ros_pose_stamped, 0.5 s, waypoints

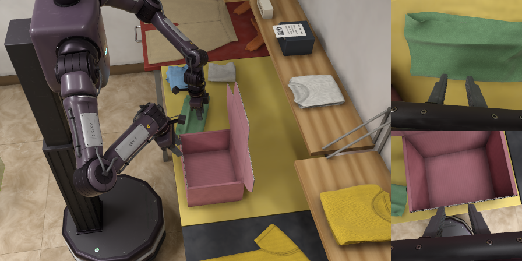R 345 -202 186, 42 0 -91, -7 -100 -4, 40. L 468 79 52, 13 -4 -99, 31 95 0, 32. Base. Camera 282 -1185 1397, 8 66 -75, 99 -14 -1
right_pose: {position: {x: 0.3452, y: -0.2018, z: 0.1857}, orientation: {x: -0.976, y: 0.041, z: -0.216, w: 0.011}}
right_gripper: {position: 0.0400}
left_pose: {position: {x: 0.4681, y: 0.0789, z: 0.0524}, orientation: {x: 0.157, y: 0.985, z: -0.010, w: 0.065}}
left_gripper: {position: 0.0316}
base: {forward: 0.0000, left: 0.0000, turn_left: 0.000}

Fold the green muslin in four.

right_pose: {position: {x: 0.3452, y: -0.1972, z: 0.1866}, orientation: {x: -0.976, y: 0.035, z: -0.217, w: 0.006}}
left_pose: {position: {x: 0.4681, y: 0.0828, z: 0.0519}, orientation: {x: 0.157, y: 0.985, z: -0.012, w: 0.066}}
base: {forward: 0.0001, left: -0.0172, turn_left: 0.000}
